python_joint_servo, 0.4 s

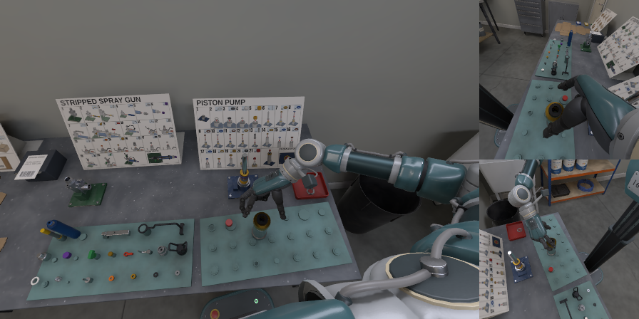R joints 37 68 -68 111 110 -55 -37, 321 -146 187, -47 18 -87, 37 93 -1, 96, tips 15 -10 123, 23 99 126, 6 104 125, -10 40 66, -21 39 59. Torso joints 872. Base. Head -15 55. Camera 122 -24 783, 55 -15 -82, -26 -97 0
arm.servo_j([0.649, 1.186, -1.180, 1.934, 1.927, -0.958, -0.648])
arm.gripper.move(0.096)
arm.move_thumb(0.015, -0.010, 0.123)
arm.move_index(0.023, 0.099, 0.126)
arm.move_middle(0.006, 0.104, 0.125)
arm.move_ring(-0.010, 0.040, 0.066)
arm.move_little(-0.021, 0.039, 0.059)
torso.move(0.872)
base.move(0.000, 0.000, 0.000)
head.move(-0.261, 0.959)

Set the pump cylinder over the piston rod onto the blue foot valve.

arm.servo_j([0.584, 1.122, -1.200, 1.833, 1.907, -0.919, -0.734])
arm.gripper.move(0.065)
arm.move_thumb(0.015, 0.007, 0.124)
arm.move_index(0.023, 0.084, 0.125)
arm.move_middle(0.006, 0.084, 0.125)
head.move(-0.260, 0.959)
